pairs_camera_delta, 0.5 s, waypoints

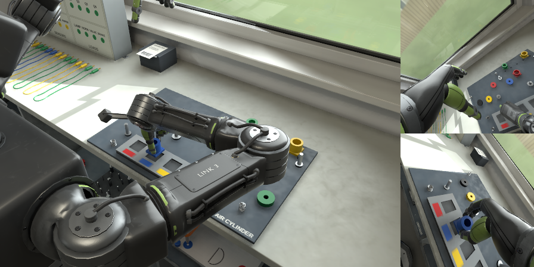R -133 31 958, 3 76 65, 3 -65 76, 31, tips 15 23 124, 24 70 126, 6 69 125, -10 41 57, -22 41 52. L -111 -292 784, 2 76 65, -61 52 -60, 96, tips 15 12 123, 21 -106 124, 4 -106 125, -13 -107 122, -28 -104 102. Base. Camera 709, -2 -76 -65

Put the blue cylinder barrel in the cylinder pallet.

R: position x=-4 y=+6 z=+4 rotation rx=-0.1 ry=-0.3 rz=+0.0 grip=-15 thumb thumb_x=+1 thumb_y=+9 thumb_z=-2 index index_x=-1 index_y=-6 index_z=-2 middle middle_x=+0 middle_y=-4 middle_z=-1 ring ring_x=+0 ring_y=+2 ring_z=-1 little little_x=+0 little_y=+1 little_z=-1 | L: position x=+1 y=+0 z=+0 rotation rx=+0.1 ry=-0.1 rz=+0.1 | base forward=+0 left=+0 turn_left=+0.0
